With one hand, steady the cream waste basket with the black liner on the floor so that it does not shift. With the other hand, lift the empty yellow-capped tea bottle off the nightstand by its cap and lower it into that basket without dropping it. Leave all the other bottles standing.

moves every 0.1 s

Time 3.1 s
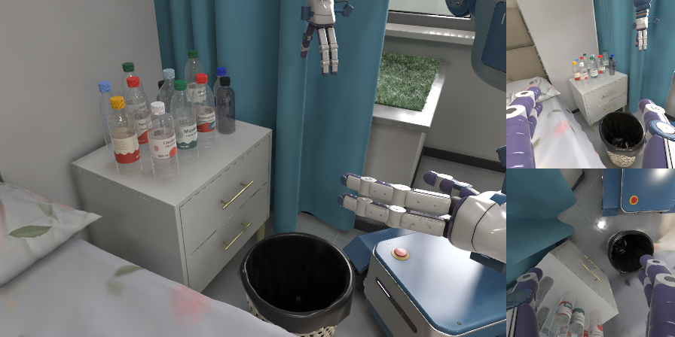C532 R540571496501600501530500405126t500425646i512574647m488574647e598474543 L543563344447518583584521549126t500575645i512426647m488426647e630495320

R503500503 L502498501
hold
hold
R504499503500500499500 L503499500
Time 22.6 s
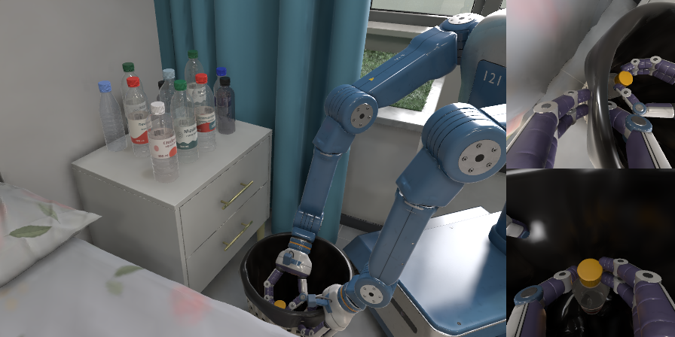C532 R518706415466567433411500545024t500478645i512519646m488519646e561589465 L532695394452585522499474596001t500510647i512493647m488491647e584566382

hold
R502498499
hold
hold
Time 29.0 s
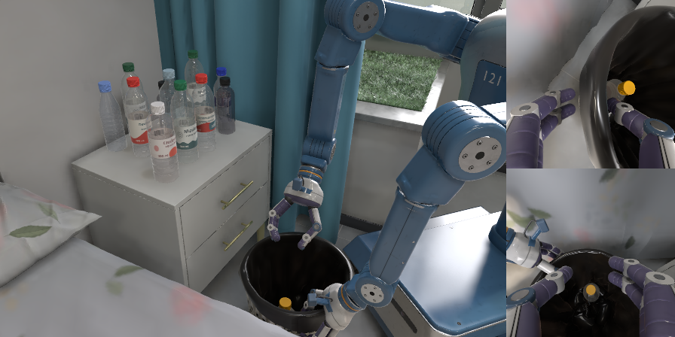C532 R522655423466567434411500545048t500467645i512532647m488532647e557535466 L532693393451584522499474596041t500529645i512471647m488472646e583565382

L506474499
L507466499
L507463500500500500500
L507462499
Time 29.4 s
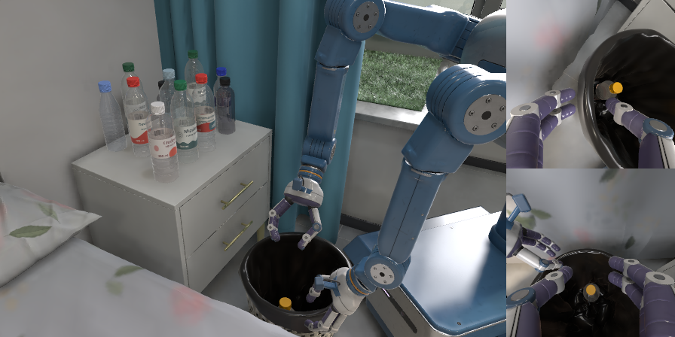C532 R522655423466567434411500545048t500467645i512532647m488532647e557535466 L535679392451584522499474597040t500529645i512471647m488472646e583552384

L506467499
L505473500
L504484501
L502493501
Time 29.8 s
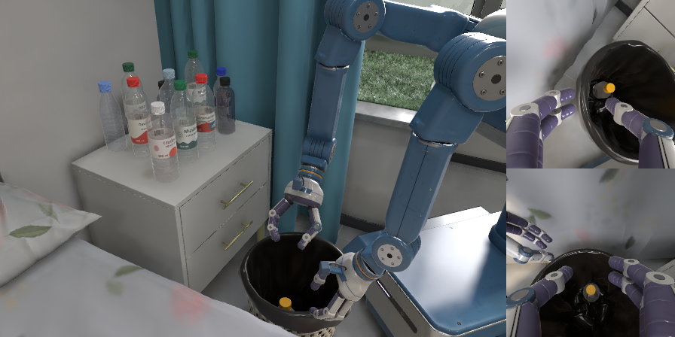C532 R522655423466567434411500545048t500467645i512532647m488532647e557535466 L536670392451585522499474597040t500529645i512471647m488472646e584541387

hold
hold
L507494498500500502500
L512487494500500503500
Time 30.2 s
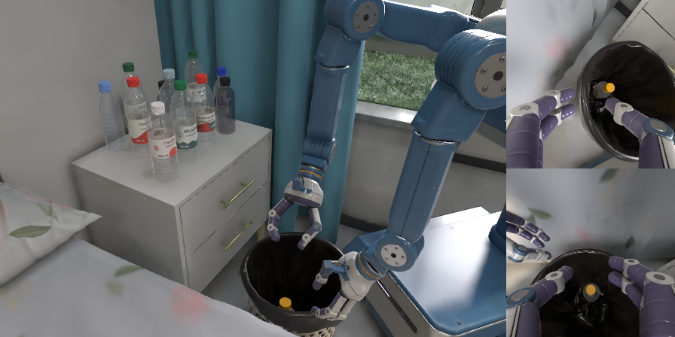C532 R522655423466567434411500545048t500467645i512532647m488532647e557535466 L537668391450584522499474597040t500529645i512471647m488472646e585539387

L517481491501500504500
L521476488501500506500
L524474487500500507500
L523475487500500506500
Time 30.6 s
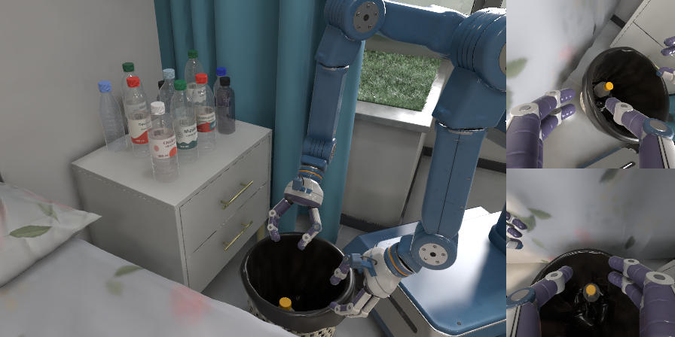C532 R522655423466567434411500545048t500467645i512532647m488532647e557535466 L546658386443579522501474597040t500529645i512471647m488472646e587531383

L520479489501500505500
L516483491501500504500
L509491496
L504497499500500501500
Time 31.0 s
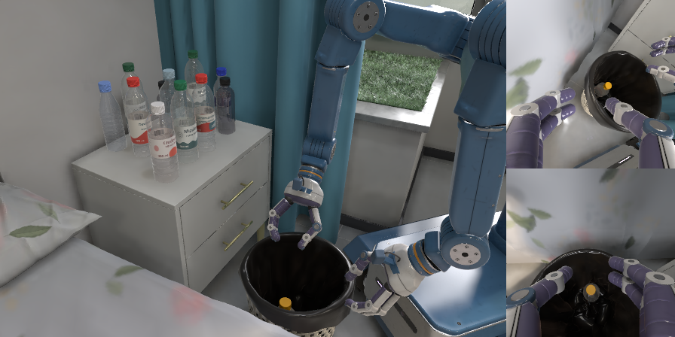C532 R522655423466567434411500545048t500467645i512532647m488532647e557535466 L551652382440576523503473596040t500529645i512471647m488472646e589526377

L501499501
hold
hold
hold
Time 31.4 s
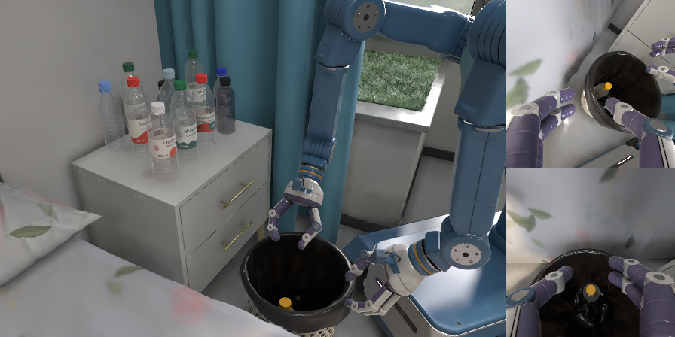C532 R522655423466567434411500545048t500467645i512532647m488532647e557535466 L551652382439576523503473596040t500529645i512471647m488472646e589526377

hold
hold
hold
hold
